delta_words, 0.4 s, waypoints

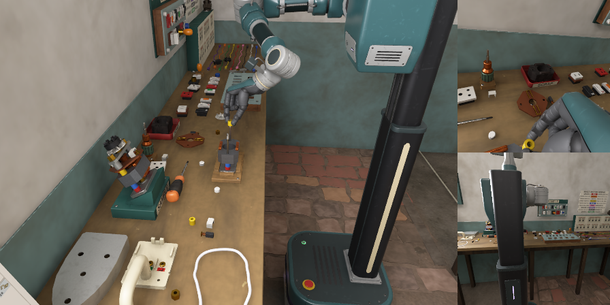R 7 433 921, -27 93 -25, -70 -1 72, 2, tips 15 35 124, 16 59 126, 6 45 62, -10 43 56, -22 42 51. Base. Camera 1375, 0 51 86, 100 0 0

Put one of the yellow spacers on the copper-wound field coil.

R down 38 close 2t500510497i502488496m500500500r500500500l500500500 B500500500
